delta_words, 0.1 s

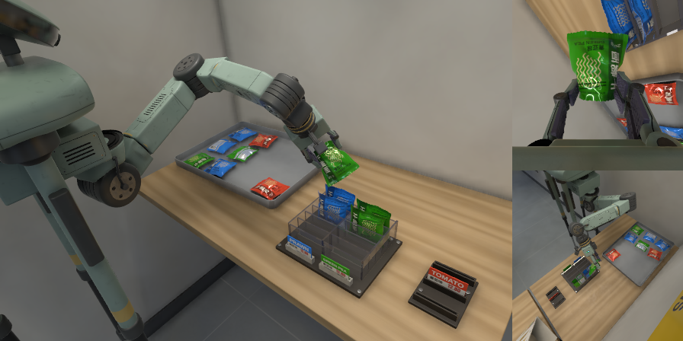R 125 424 740, 42 80 44, -85 51 -12, 57. Base. Camera 1438, -7 53 85, 99 12 0

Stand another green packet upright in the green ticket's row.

R right 11 up 2 near 46 tipaway 12 cw 14 tipleft 4 close 1 B500500500
